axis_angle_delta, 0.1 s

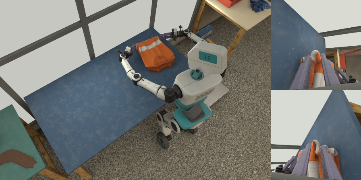R 755 -155 76, 54 77 -34, -17 -30 -94, 26. L 759 163 76, 54 -77 -34, 17 -30 94, 26. Base. Camera -464 851 1684, 42 -25 -87, -47 -88 3

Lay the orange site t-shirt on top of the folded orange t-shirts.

right position: -0.6 -1.2 0.3; rotation: 0.71 0.71 0.06 0.1
left position: -0.5 1.2 0.3; rotation: -0.73 0.16 -0.66 0.1
